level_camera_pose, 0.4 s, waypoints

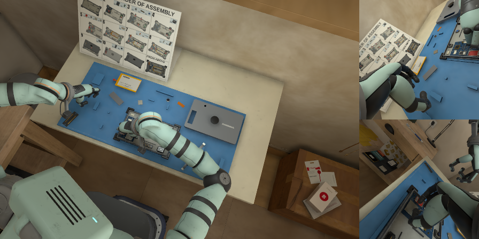R -162 966 313, 0 100 0, -93 0 38, 7, tips 15 26 91, 15 54 92, 6 37 62. L -306 901 428, 1 100 0, -72 0 -69, 14, tips 14 -21 91, 14 -58 91, 5 -37 62. Base. Camera 996, 3 93 36, 100 -3 0
R459742328500600500407500538007t500500500i500500500m500500500 L423725357501600500428500431014t500500500i500500500m500500500 B500500500

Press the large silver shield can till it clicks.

R459743328500600500407500538005t500501500i500498500 L423725357500600500428500431015
